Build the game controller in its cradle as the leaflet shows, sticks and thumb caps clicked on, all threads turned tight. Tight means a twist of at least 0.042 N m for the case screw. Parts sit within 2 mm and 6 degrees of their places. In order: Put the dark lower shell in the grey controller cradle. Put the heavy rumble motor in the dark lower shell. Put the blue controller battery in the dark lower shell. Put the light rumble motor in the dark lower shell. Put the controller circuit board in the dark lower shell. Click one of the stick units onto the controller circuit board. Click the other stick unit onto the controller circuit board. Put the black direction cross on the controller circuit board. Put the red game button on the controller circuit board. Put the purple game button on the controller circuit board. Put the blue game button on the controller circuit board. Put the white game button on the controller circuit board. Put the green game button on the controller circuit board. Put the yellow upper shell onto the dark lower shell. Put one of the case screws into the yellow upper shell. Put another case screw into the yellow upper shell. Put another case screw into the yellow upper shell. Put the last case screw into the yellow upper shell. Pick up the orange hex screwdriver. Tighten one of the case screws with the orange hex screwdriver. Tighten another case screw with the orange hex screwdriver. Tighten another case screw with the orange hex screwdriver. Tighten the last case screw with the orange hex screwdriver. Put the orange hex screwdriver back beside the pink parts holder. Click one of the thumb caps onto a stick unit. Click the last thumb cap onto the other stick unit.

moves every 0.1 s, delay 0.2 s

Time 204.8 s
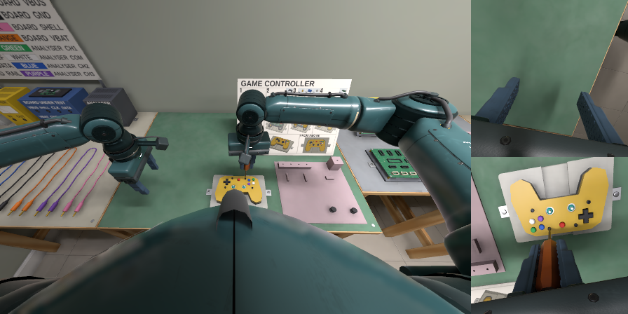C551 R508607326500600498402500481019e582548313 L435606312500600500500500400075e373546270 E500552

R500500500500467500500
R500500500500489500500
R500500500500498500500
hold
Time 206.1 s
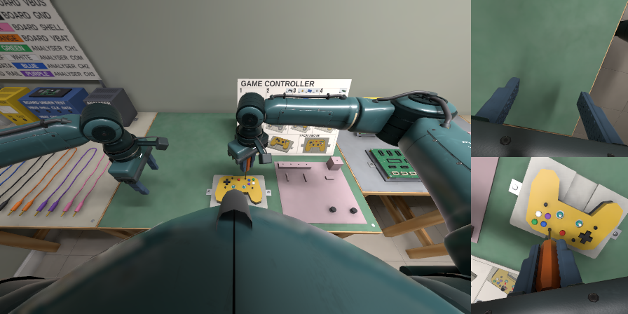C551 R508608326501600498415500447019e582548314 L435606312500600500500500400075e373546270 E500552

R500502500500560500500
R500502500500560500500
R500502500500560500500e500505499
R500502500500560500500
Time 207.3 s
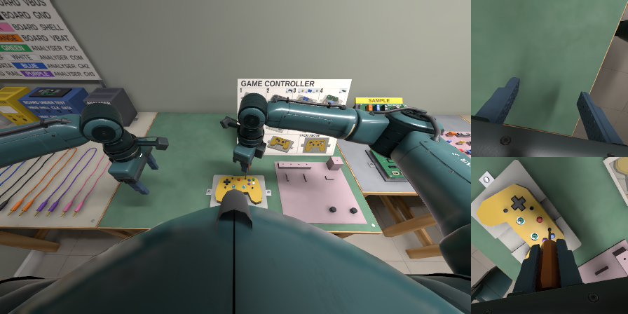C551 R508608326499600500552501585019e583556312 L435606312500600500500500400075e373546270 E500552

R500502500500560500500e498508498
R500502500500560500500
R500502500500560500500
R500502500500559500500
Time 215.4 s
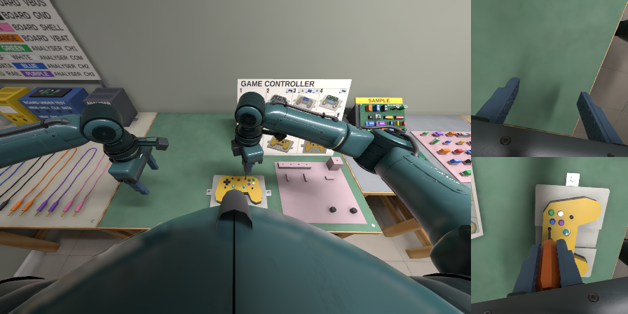C551 R508607326502600499529499404019e579566309 L435606312500600500500500400075e373546270 E500552

R500499500500475500500
R500499500500454501500e504489503
R500499500500445501500
R500499500500443500500
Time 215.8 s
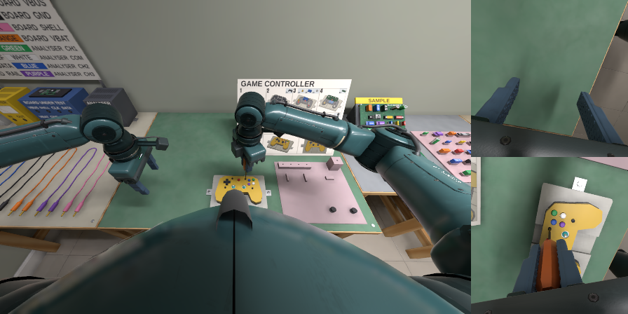C551 R508607326502600500552499415019e580565309 L435606312500600500500500400075e373546270 E500552

R500500500500443500500
R500500500500443500500
R500500500500442500500e503488503
R500499500500442500500
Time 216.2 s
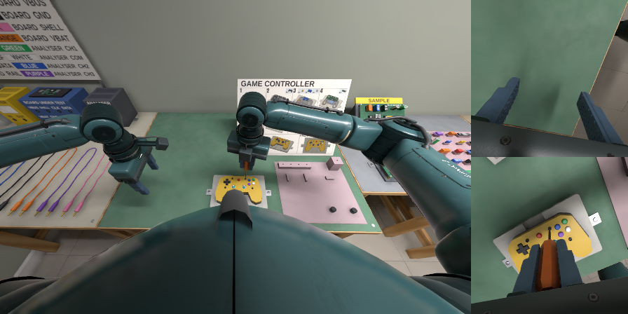C551 R508607326500600501599500484019e581560311 L435606312500600500500500400075e373546270 E500552

R499499500499443500500
R499500500499443500500
R500500500500442500500
R500500500500442501500
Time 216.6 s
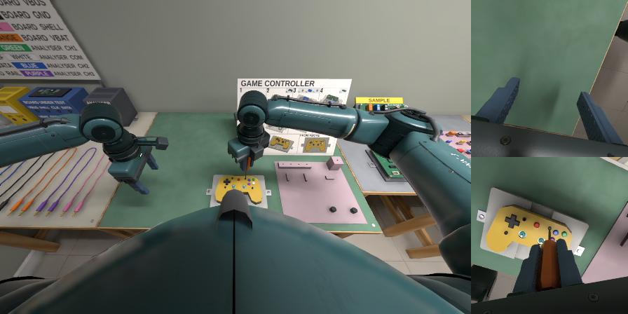C551 R508607326499600500576501565019e582556312 L435606312500600500500500400075e373546270 E500552

R500500500500442501500
R500500500500442500500e500491502
R500499500501443500500
R500499500500443500500
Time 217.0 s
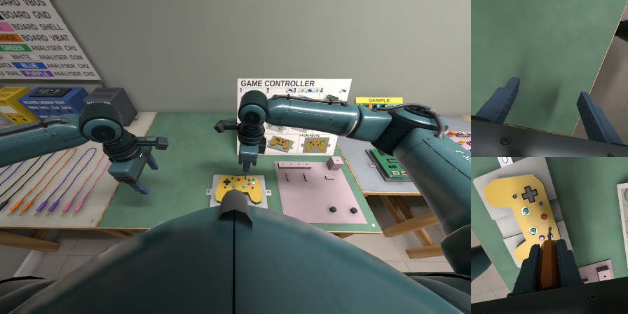C551 R508607326499600498498501600019e583554312 L435606312500600500500500400075e373546270 E500552

R500500499500442500500
R500500500500442500500
R500500500500443500500
R500500500500443500500e498492502
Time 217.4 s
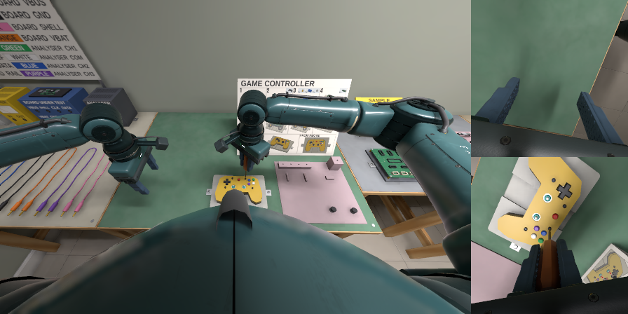C551 R508607326500600498422501563019e582551313 L435606312500600500500500400075e373546270 E500552

R500500500500442501500
R500499500500442501500
R501500500500443500500
R501500500500447500500
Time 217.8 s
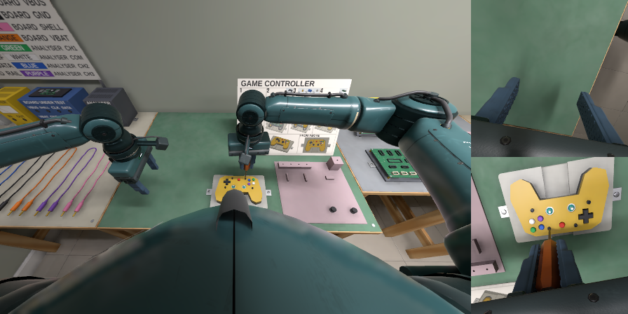C551 R508607326500600498405500470019e582548313 L435606312500600500500500400075e373546270 E500552

R500500500500467500500
R500499500500488500500
hold
R500500500
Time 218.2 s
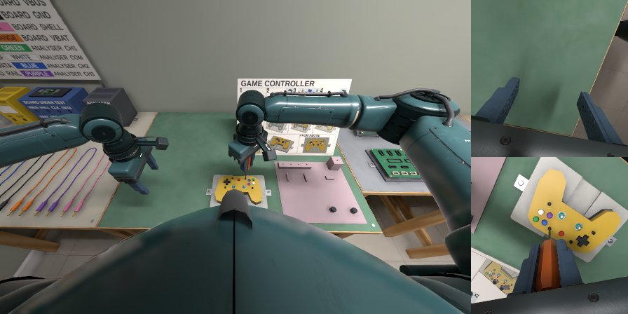C551 R508607326501600498431500428019e582547314 L435606312500600500500500400075e373546270 E500552

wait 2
R500502500
R500504500
R500505500
R500504500500504500500
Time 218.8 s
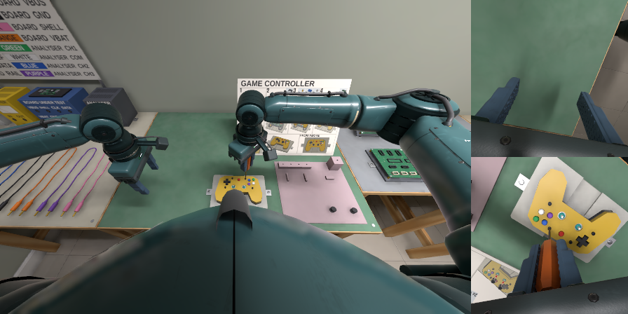C551 R508607326501600498431500427019e582547314 L435606312500600500500500400075e373546270 E500552

R500503500500524500500e500500500
R500503500500547500500
R500503500500558500500
R500503500500559500500
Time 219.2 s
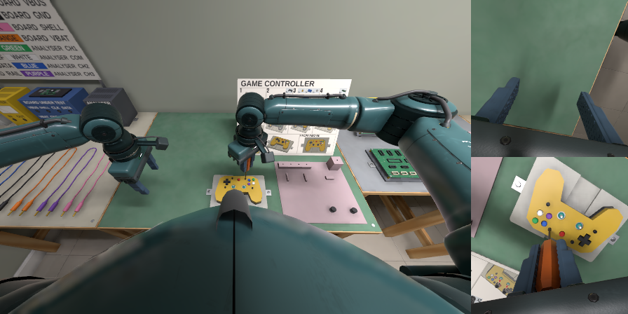C551 R508608326501600498421500438019e581547314 L435606312500600500500500400075e373546270 E500552

R500503500500560500500
R500503500500560500500e503506498
R500503500500560500500
R500503500500560500500
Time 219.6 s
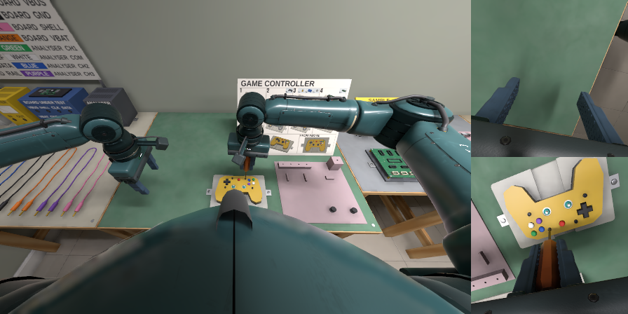C551 R508608326500600498402501521019e582550313 L435606312500600500500500400075e373546270 E500552

R500503500500560500500e501507498
R500503500500560500500
R500503500500560500500
R500503500500560500500
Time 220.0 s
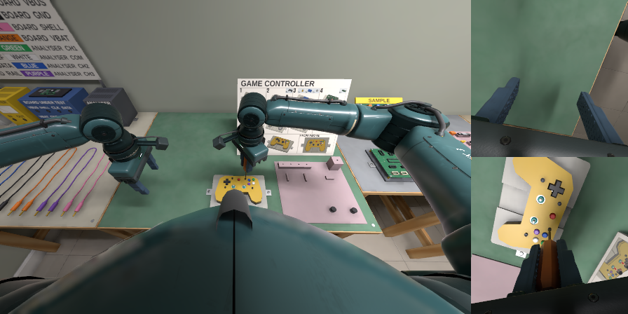C551 R508608326499600499455501590019e583553312 L435606312500600500500500400075e373546270 E500552

R500503500500560500500e500508498
R500502500500559500500
R500502500500560500500
R500502500500560500500e499508498
